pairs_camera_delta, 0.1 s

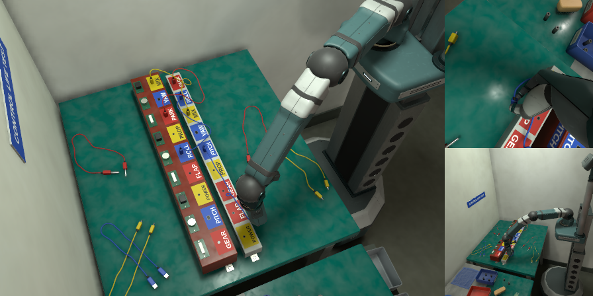R 96 179 1301, -12 -13 98, 29 94 16, 1, tips 16 35 124, 16 59 125, 7 44 66. Base. Camera 1226, 0 -55 -83

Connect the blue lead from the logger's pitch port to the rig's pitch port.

position x=-13 y=-13 z=+6 rotation rx=-1.2 ry=-1.1 rz=+0.2 grip=-1 thumb thumb_x=+0 thumb_y=+4 thumb_z=-1 index index_x=+1 index_y=-4 index_z=-1 middle middle_x=+0 middle_y=+0 middle_z=+0 | base forward=+0 left=+0 turn_left=+0.0
